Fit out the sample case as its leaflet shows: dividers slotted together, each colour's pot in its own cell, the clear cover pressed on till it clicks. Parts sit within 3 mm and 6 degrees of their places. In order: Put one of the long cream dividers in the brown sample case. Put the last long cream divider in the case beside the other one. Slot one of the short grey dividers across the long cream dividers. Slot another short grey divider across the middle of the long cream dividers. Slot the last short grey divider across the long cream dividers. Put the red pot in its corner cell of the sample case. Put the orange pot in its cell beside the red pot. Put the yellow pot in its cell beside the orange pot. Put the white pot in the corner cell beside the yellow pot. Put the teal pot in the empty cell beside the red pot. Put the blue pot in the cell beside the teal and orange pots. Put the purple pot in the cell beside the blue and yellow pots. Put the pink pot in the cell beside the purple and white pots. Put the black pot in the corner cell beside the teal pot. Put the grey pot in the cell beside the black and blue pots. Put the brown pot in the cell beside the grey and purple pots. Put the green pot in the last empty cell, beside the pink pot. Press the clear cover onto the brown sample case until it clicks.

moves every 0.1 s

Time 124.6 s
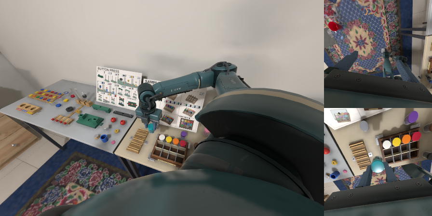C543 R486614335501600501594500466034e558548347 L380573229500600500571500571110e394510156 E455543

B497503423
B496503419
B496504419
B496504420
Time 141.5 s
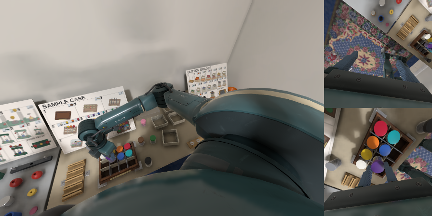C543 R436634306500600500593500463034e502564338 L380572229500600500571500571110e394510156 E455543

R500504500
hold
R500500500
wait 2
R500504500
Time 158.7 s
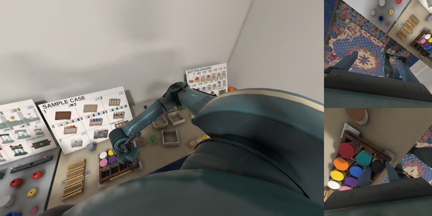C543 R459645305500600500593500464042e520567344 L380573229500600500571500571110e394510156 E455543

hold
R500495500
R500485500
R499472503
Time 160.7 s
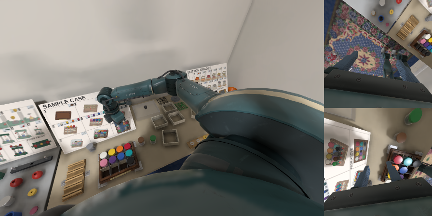C543 R441624343500600500577500436048e514556346 L380573229500600500571500571110e394510156 E455543

B500500534
B500500550
B500500561
B500499565
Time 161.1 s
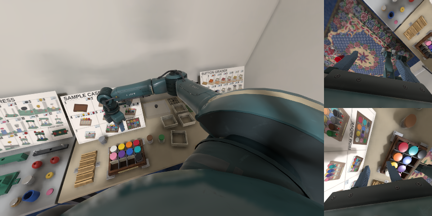C543 R441624343500600500577500436048e511556346 L380573229500600500571500571110e396510153 E455543

B500499563
R500500501 B499500556
B499500543
B500500526
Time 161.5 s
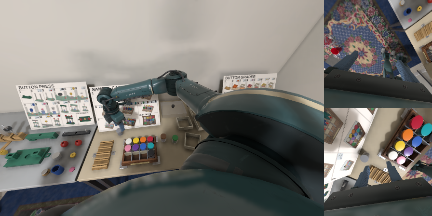C543 R441624343500600500577500436048e513556346 L380573229500600500571500571110e395510154 E455543

B500500510
hold
hold
hold
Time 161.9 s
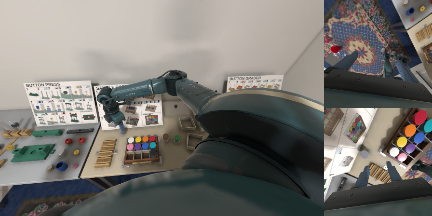C543 R441624343500600500577500436048e514556345 L380573229500600500571500571110e394510156 E455543

hold
R496508507
R492516515
R488526523
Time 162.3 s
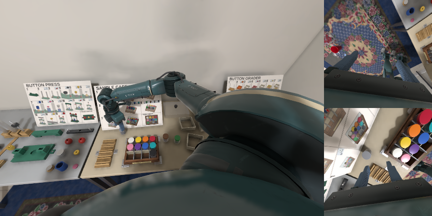C543 R439626345500600500577500436048e512557344 L380573229500600500571500571110e394510156 E455543

R486533527
R488531522
R493523513
R497514505
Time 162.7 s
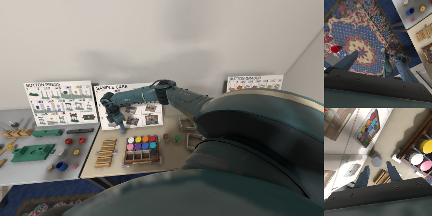C543 R434639355500600499577500436048e504563339 L380573229500600500571500571110e394510156 E455543

R499508501
hold
R500501501
hold
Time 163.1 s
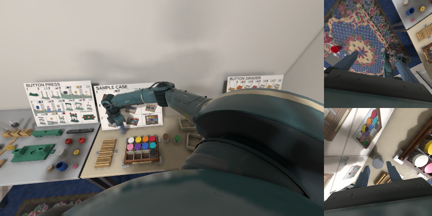C543 R434642356500600500577500436048e503564339 L380573229500600500571500571110e394510156 E455543

R500500500
hold
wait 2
R500505499
R500510499
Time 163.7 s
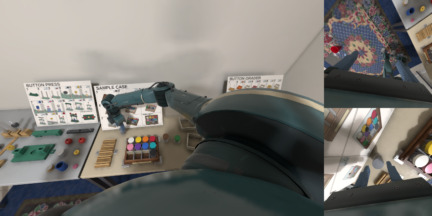C543 R434642356500600500577500436048e503564338 L380573229500600500571500571110e394510156 E455543

R500513499500501499500
R500512499
R499507499
hold
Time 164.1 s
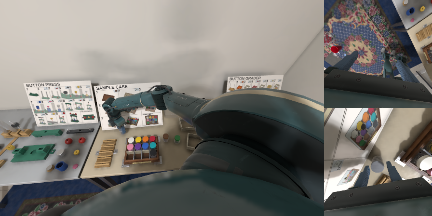C543 R434647355501600500576499435048e502567336 L380573229500600500571500571110e394510156 E455543

hold
hold
R500500500500500500460
R500500500500500500460
R500500500500500500460
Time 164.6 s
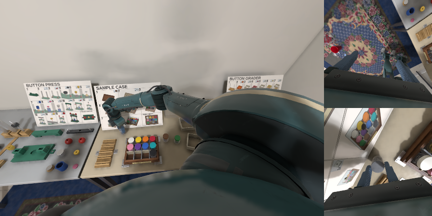C543 R434647355501600500576500435036e501567336 L380573229500600500571500571110e394510156 E455543

R500500500500500500462
hold
hold
R500494500
R500484500
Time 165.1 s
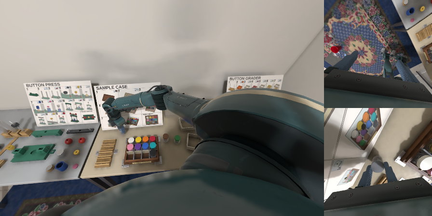C543 R434646355501600500576500435034e502566337 L380573229500600500571500571110e394510156 E455543

R502472499
R505463496
R513464488
R524472478
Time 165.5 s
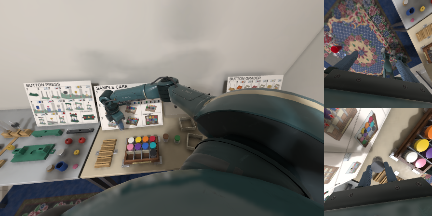C543 R436632353500600500576500435034e508559342 L380573229500600500571500571110e394510156 E455543

R534484469
R542494462
R546499457
R547501456
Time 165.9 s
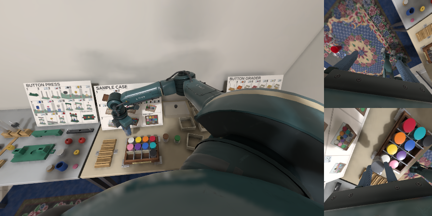C543 R453628337500600501576501435034e525557348 L380573229500600500571500571110e394510156 E455543

R547501456
R546501456
R541503462
R531507471
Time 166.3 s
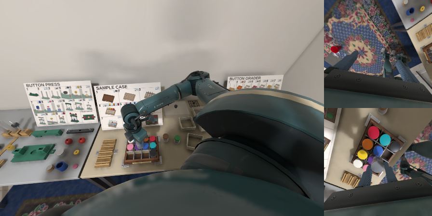C543 R472628320500600501576500435034e539558348 L380573229500600500571500571110e394510156 E455543

R519508482
R508508492500499500500
R502506498
hold
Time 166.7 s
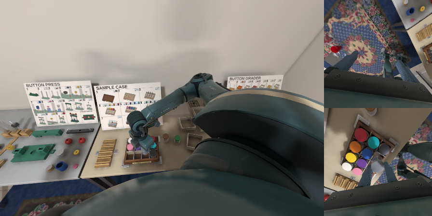C543 R477631315500600501577500436034e542560348 L380573229500600500571500571110e394510156 E455543

hold
hold
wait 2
R499506499
R499513498e496502500
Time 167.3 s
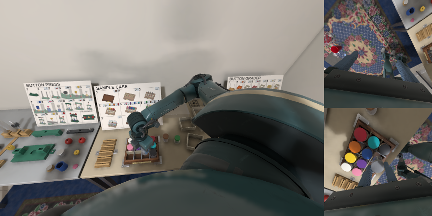C543 R477632315500600501577500436034e542560348 L380573229500600500571500571110e394510156 E455543

R499514498e495504499
R499511500
R500512500
R501512500
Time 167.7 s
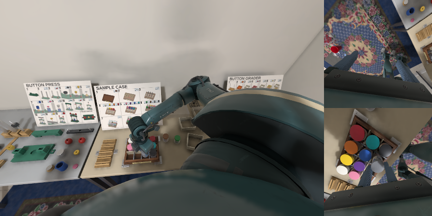C543 R477639314500600500577500436034e540562347 L380573229500600500571500571110e394510156 E455543

R501514500
R500514500
R499511500
R500507500
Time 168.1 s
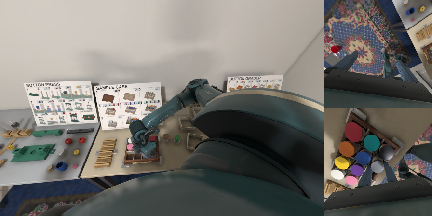C543 R477644314500600500577500436034e540565346 L380573229500600500571500571110e394510156 E455543

R500503500
R500501500
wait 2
R500500500499501500514
hold
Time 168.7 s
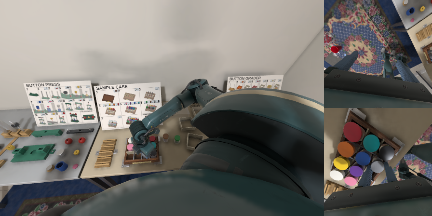C543 R477645314500600500577500436034e540565346 L380573229500600500571500571110e394510156 E455543

R500500500500500500500
hold
R500496500
R500488500
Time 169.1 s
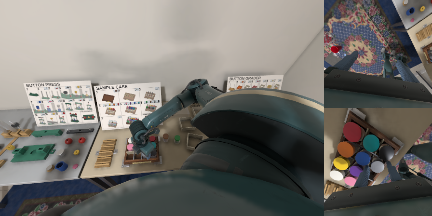C543 R477644314500600500576500435048e540565346 L380573229500600500571500571110e394510156 E455543

R503483503
R508484509
R517489517
R528494527
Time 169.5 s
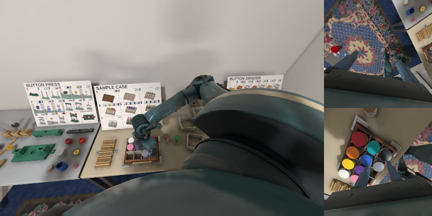C543 R481638318500600500576500435048e546560347 L380573229500600500571500571110e394510156 E455543

R536497535
R539499539
R538501538
R536504535
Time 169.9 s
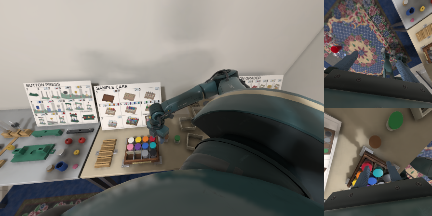C543 R497637334500600500576500435048e565553344 L380573229500600500571500571110e394510156 E455543

R528506527
R517508516
R507509508
R502508502
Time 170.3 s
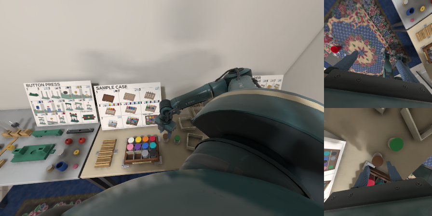C543 R505640342500600500576500435048e572551342 L380573229500600500571500571110e394510156 E455543

R500505500
hold
hold
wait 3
R501505501
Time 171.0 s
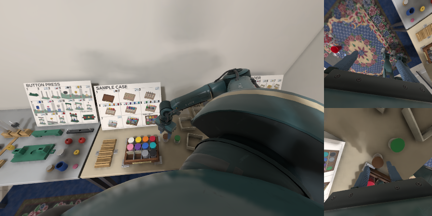C543 R505641342500600500576500435048e571552342 L380573229500600500571500571110e394510156 E455543

R501511501e496500502
R501514500
R500512500
R501508499
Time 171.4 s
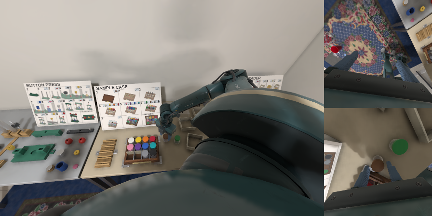C543 R505646342500600500576500435048e569553342 L380573229500600500571500571110e394510156 E455543

hold
hold
hold
R500500500500500500460
R500500500500500500460
